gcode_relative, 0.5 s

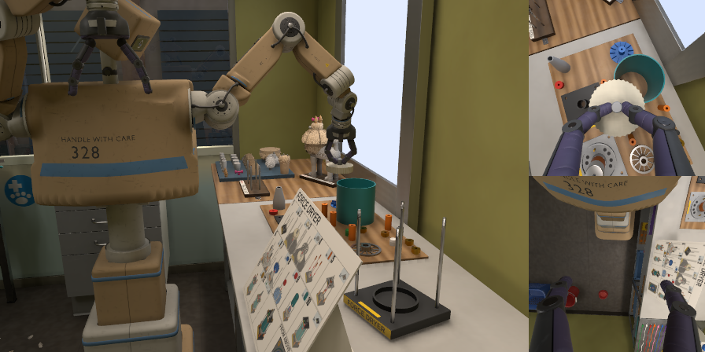R 281 45 522, 0 0 -100, 0 100 0, 126, tips 0 -74 146, 0 74 147. L -142 684 241, -42 13 -90, 31 95 -1, 9, tips 0 13 146, 0 -13 146. Base. Camera 1251 202 576, -95 16 -26, 17 99 -2

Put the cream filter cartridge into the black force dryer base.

T1 G91 G1 X0.3 Y0.0 Z0.0
T2 G91 G1 X103.6 Y28.0 Z41.2 A0.3 B0.0 C-26.8 S0.0
